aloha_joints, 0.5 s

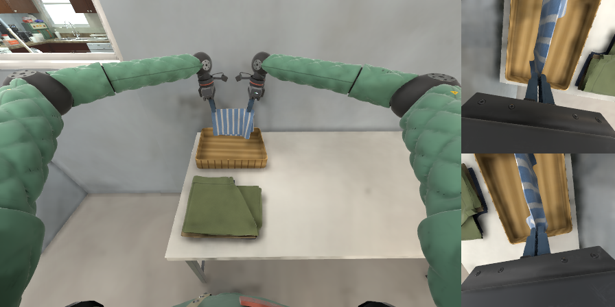R joints 97 34 -93 87 101 -82 -36, 881 -93 1064, 1 18 -98, 100 -1 0, 2. L joints 97 33 -94 87 101 -82 -37, 881 87 1063, 0 -17 -99, -100 1 -1, 5. Torso joints 666. Base. Head 0 42. Camera 151 0 1430, 73 0 -68, 0 -100 0
[1.699, 0.573, -1.643, 1.518, 1.767, -1.424, -0.645, 0.04, 1.685, 0.585, -1.621, 1.524, 1.755, -1.436, -0.632, 0.02, 0.666, 0.000, 0.000, 0.000, 0.001, 0.734]

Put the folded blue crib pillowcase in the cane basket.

[1.681, 0.638, -1.668, 1.683, 1.737, -1.376, -0.550, 0.00, 1.664, 0.650, -1.643, 1.691, 1.721, -1.388, -0.539, 0.00, 0.665, 0.000, 0.000, 0.000, 0.001, 0.734]
